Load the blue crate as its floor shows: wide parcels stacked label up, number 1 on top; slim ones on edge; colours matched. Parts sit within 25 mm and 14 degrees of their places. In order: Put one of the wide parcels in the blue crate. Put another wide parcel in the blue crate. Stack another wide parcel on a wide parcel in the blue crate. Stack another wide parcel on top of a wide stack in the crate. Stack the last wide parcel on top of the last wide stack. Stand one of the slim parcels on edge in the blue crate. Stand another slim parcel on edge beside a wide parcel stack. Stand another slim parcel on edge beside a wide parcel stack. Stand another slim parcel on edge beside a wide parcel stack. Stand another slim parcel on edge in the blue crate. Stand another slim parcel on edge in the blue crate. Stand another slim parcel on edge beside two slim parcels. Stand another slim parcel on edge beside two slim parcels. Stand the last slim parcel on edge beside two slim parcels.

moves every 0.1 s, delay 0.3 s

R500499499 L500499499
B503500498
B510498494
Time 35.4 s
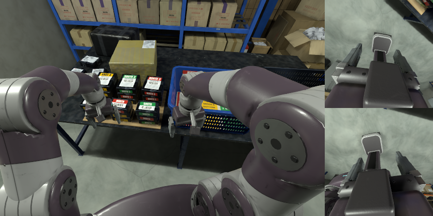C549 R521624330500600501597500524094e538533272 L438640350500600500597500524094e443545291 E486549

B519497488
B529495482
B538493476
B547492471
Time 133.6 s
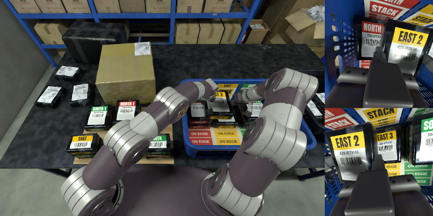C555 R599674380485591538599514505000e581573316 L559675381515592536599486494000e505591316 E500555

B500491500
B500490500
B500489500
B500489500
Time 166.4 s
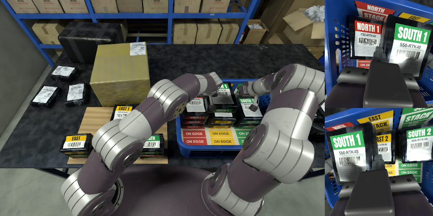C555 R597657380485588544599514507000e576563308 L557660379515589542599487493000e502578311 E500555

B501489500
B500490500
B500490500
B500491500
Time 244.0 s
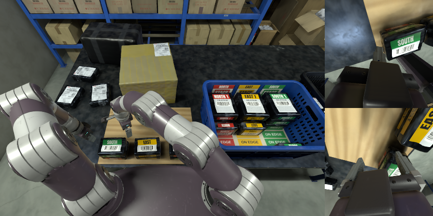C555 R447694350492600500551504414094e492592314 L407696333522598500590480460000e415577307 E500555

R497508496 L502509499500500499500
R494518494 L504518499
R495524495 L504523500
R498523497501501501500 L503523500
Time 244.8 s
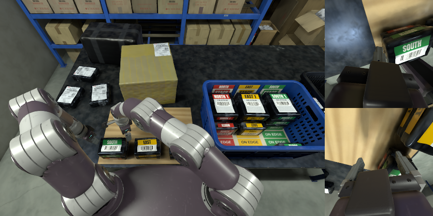C555 R445705348491600500550505414094e489602313 L408707333523597500589479460000e413587310 E500555

R498499499 L504499499
L503499499
hold
hold
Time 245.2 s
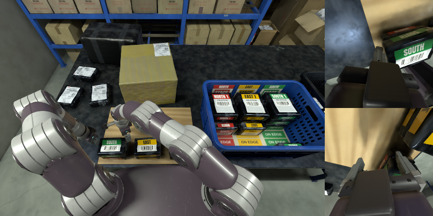C555 R443707348491600500551505414094e489604313 L409709333522597500589480460000e413588311 E500555

R499486500 L503486498
R499473499 L503474498
R499465499 L503467497
R499466497 L504467495
R499469492 L504470491
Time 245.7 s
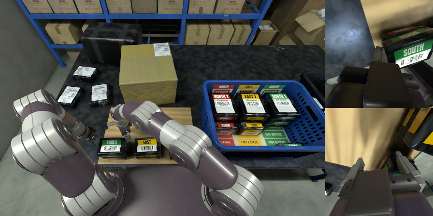C555 R444704348492600500551505414094e489600313 L409706333522598501590480460000e414584309 E500555

R499474487 L504476486
R499482488 L503484486
R499489490 L503491489
R500495494 L502496493
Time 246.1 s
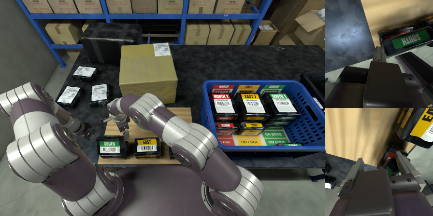C555 R444691346492600501551505414094e490589310 L409693331522598501590480460000e417573305 E500555

R500498497 L502499496
L501499497
R501498498 L501499497
R503498498 L499499497
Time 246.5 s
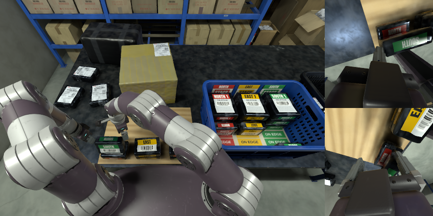C555 R444688342492600501551505414094e490586309 L409690328522597501590480460000e417571303 E500555

R506498498 L497499498
hold
hold
L500499499
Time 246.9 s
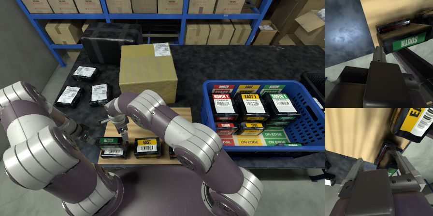C555 R444688342491600501550505414094e491585309 L408690327523597500589479460000e416572303 E500555

hold
hold
hold
R502499499
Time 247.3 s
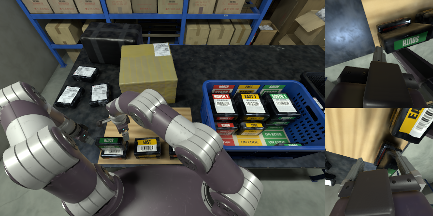C555 R445688342491600501550505414094e491585309 L407691327523597500589479460000e416572303 E500555

hold
R502499499
hold
hold
hold
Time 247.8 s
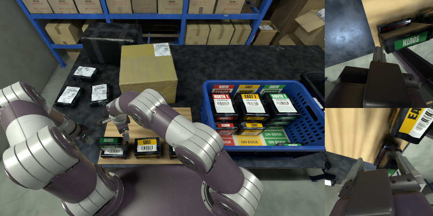C555 R445688342491600501550505414094e491585309 L407690327523597500589479460000e416572303 E500555

R503500489499504499500 L495495499
R504501480499510498500 L489490499
R503502474500514498500 L485487499
R500503474500516497490 L484488498
R493503481499518497500 L487490499
R485503489499518497490 L491493499
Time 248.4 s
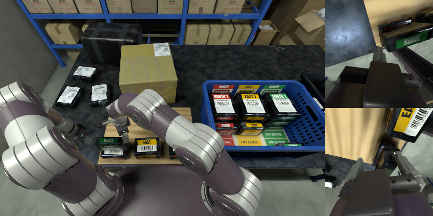C555 R446689337493600501542504409094e490582305 L404688327523597500589479460000e414570301 E500555

R482502493499517497500 L493494500
R482502495499516497496 L493494500
R486502495499513498500 L495495499
R491501496500509499500 L497496498
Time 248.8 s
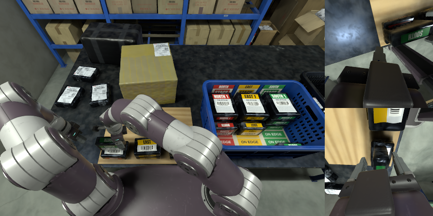C555 R442690330497600501517501401076e485586302 L399684327523597500589479460000e413569300 E500555

R496499497500505500500
R499499498
hold
R501499499500500500472
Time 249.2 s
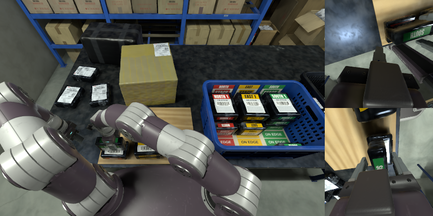C555 R436691328501600500500500400072e483590301 L396683327523597500589479460000e412569300 E500555

hold
hold
hold
hold
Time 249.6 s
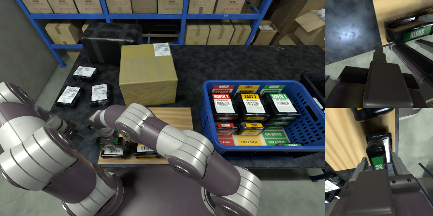C555 R436691328501600499499499400048e483591301 L396683327523597500589479460000e412569300 E500555

R501499500500500500495
hold
hold
R501499499
R501497499501500500500
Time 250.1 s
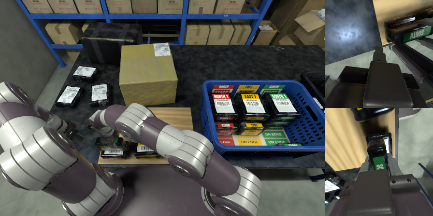C555 R436691328501600499499499400048e483591301 L396683327523597500589479460000e412569300 E500555

R503484500504500500500
R507469502508500501500
R520463504513500501500
R531465505516500500500
R531475504513499499500
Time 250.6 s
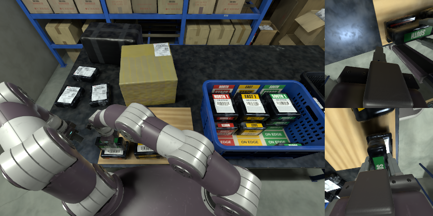C555 R437687329500600503499503400048e484584299 L396683327523597500589479460000e412569299 E500555

R524485503508500499500
R520490503505500499500
R518490503505500500500
R519491502505500500500
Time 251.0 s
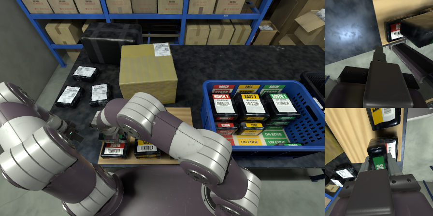C555 R447675331500598522500522402048e491570295 L396683328523597500589479460000e412569300 E500555

R527490501505500500500
R541485502505500500500
R552482503504500500500
R555481504503500499500e542485488 Le499500500
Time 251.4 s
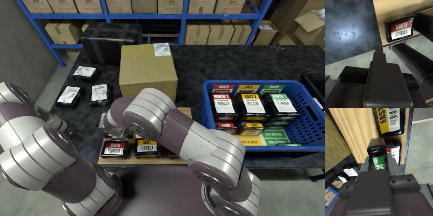C555 R455672332500596529500529404048e500567290 L396683327523597500589479460000e412569300 E500555

R555482504
R554482503499501499500
R554481502497501499500
R554482501494500499500
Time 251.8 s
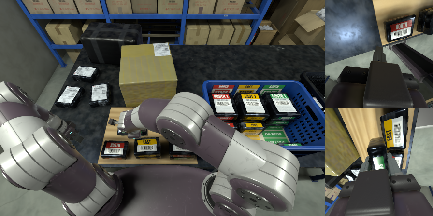C555 R475664335499594534500534406048e518560285 L396682328523597500589479460000e412568300 E500555

R554482501493500499500
R555481502493501499500
R555481502494501500500
R555481502496500500500
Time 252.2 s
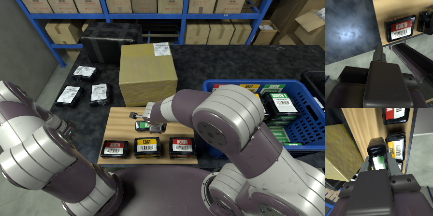C555 R498656336499596529500529404048e531550283 L396682328523597500589479460000e412568300 E500555

R554481502
R554481503
R555482504502500499500
R555484504503500499500
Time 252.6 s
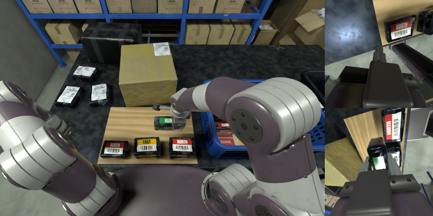C555 R521649337499598522500522402048e542544278 L396682327523597500589479460000e411568300 E500555

R556486504504501499500
R556489505504501499500
R557493505504500499500
R557497505505500499500
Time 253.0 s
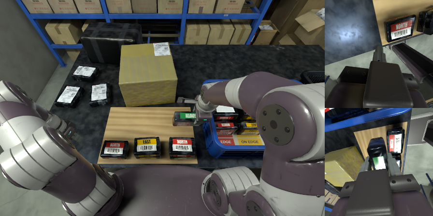C555 R543642340499597525500525403048e547540273 L396682327523597500589479460000e411568300 E500555

R558499505506500500500
R558499506508501500500
R557501507511501499500
R556506507514500499500
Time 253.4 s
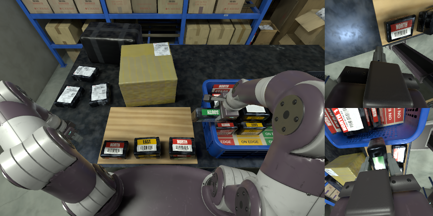C555 R567639342499595532500532405048e552540274 L396682327523597500589479460000e411568300 E500555

R556510507515500499500
R555515506514501499500
R554519505510501499500
R552522504503501500500
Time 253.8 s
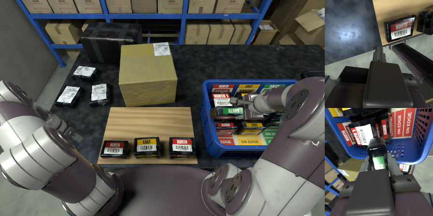C555 R591641346499588547500547412048e560547277 L396682327523597500589479460000e411568300 E500555

R551524503496500500500
R551525501491500499500
R547523500490501499500
R536518500494501500500
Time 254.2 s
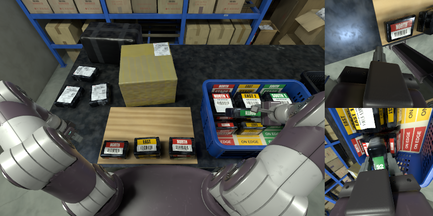C555 R613650348499584555500555416048e575557285 L396682328523597500589479460000e411568300 E500555

R523511500497501500500
R510504500
hold
hold
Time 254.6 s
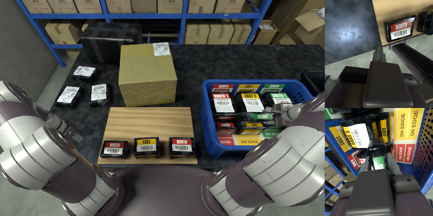C555 R630659348499589545500545411048e587564291 L395682327523597500589479460000e411568300 E500555

R500499499
B500497500
B500488500
B500475500
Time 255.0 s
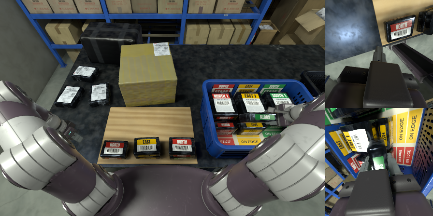C555 R632660349500590544499544410048e588565292 L396682327523597500589479460000e411568300 E500555

B500461500
B500450500
B500442500
B500438501
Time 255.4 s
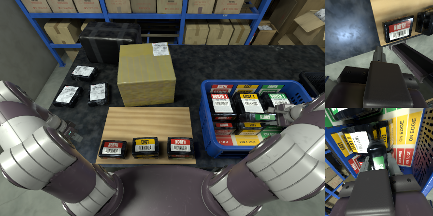C555 R633659349501590544500544410048e594565291 L397683327523597500589479460000e417568300 E500555

B500438501
B500443500
B500450500
B500460500
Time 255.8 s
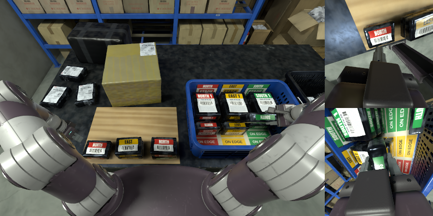C555 R631660349500590544499544410048e591565291 L395682327523597500589479460000e413568300 E500555

B500473500
B500487500
hold
hold
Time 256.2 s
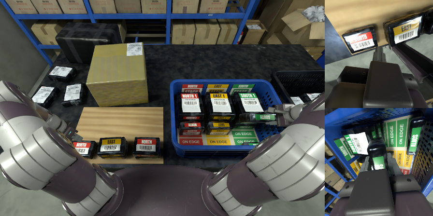C555 R631660349499590544499544410048e587565291 L394682327522597500589480460000e410568300 E500555

hold
hold
hold
hold
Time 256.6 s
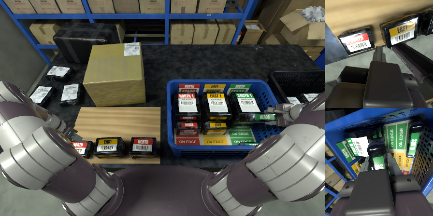C555 R632659349500590544500544410048e589565291 L396682327523597500589479460000e412568300 E500555

hold
hold
hold
R501507499495500500500
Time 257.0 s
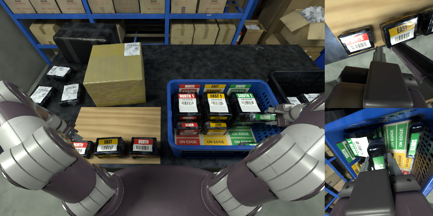C555 R631660349500590544499544410048e588565291 L395682327523597500589479460000e410568300 E500555

R503517499490500500500
R504525500486500499500
R504530500485500499500
R502538502488500499500
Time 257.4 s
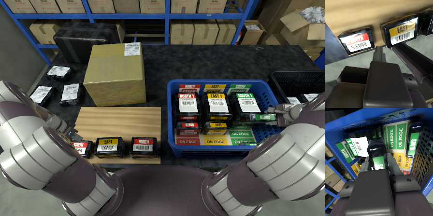C555 R632662349500592539499539408048e590566295 L396682328523597500589479460000e411568300 E500555

R501545505492500500500
R500548507496500500500
R500546508
R499537506
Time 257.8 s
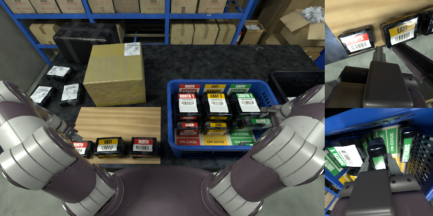C555 R633677350501598521500521402048e595577304 L395682327523597500589479460000e411568300 E500555

R499527504
R499519503
R499515502
R499510501
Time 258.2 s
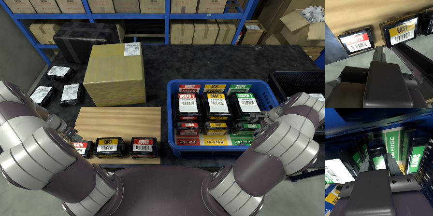C555 R633696353500598518500518402048e597591309 L395682327523597500589479460000e411568299 E500555

R500505500500500500510
R500500500500500500505
R499500499
hold
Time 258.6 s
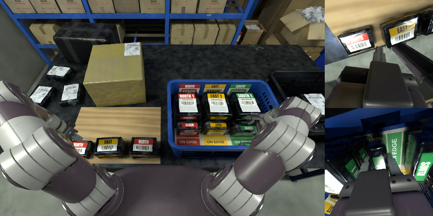C555 R633702354501598519500519402049e598595310 L395682327523597500589479460000e411568300 E500555

hold
hold
hold
hold
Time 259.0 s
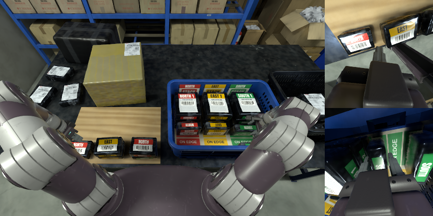C555 R633702354501598519500519402053e598595310 L395682327523597500589479460000e411568300 E500555

hold
hold
R499499499
hold
R499499499
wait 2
R499487497 L513503501
R497475495500499500503 L528506503500501500500
R485471495500498500500 L541509504
R470474495499496500506 L547510505500501500500
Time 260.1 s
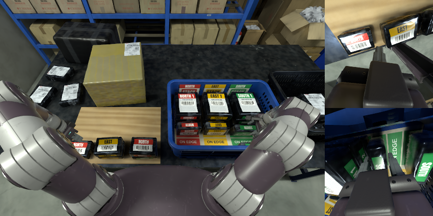C555 R633700354501598519500519402053e598594310 L397682328523597500589479460000e412568300 E500555

R458475497499494500500 L550512506
R452476498498493501503 L550512506501502499500
R449477498498493501500 L549511506501502499500
R448478497498493501503 L550511506
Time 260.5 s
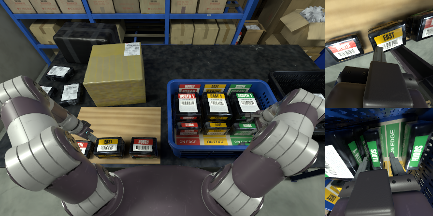C555 R622689352500598518505518402059e590580308 L416687330522598499589480459000e421568305 E500555

R448479497498493501500 L550511506500501499500
R447481497498493501503 L548510505
R447484498498493501500 L538508504501501499500
R446486498498493501503 L526505503
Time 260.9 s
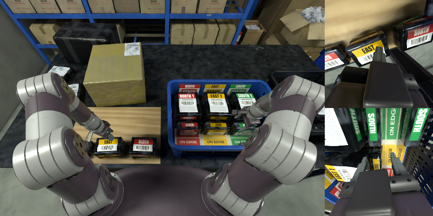C555 R600680352499599515515515402065e578568307 L438692333522598499588480457000e433570311 E500555

R445486497499493502500 L514502502
R445487497499493502504
R445487497498492501500
R445487498498492501503
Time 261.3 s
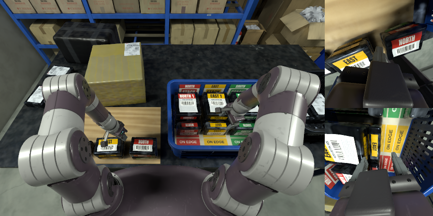C555 R578674351497599513525514404071e564561306 L450695334522598499587480456000e441572313 E500555

R445488498498493501500
R446488498498493501503
R446488497498493502500e475495494
R446488497498492502503e476496494
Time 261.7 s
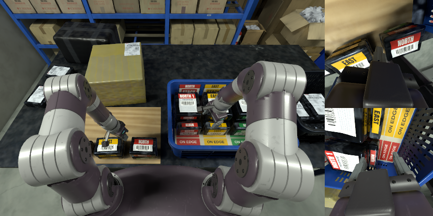C555 R555669350495599510535511407078e552556304 L450695334523597499587479456000e441573313 E500555

R446487498499492502500e476496496
R445487498499493501504e476497497
R445489498498493501500e476499499
R445489498498493501503e477502500
